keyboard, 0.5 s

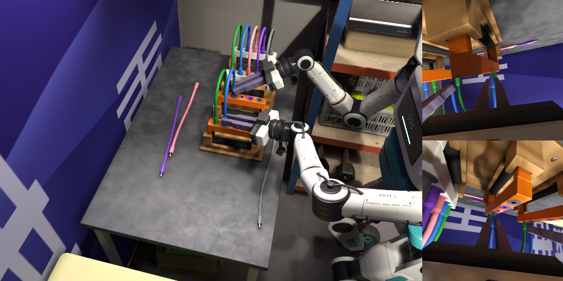R 93 962 1046, -88 48 -4, 5 0 -100, 13. L 53 966 897, -86 23 46, -48 0 -88, 13. Base. Camera 1120, 0 77 64, 100 0 0

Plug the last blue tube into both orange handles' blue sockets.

R> a1 f32 w3 k1 l3 x13 L> f27 s1 k1 l2 x13
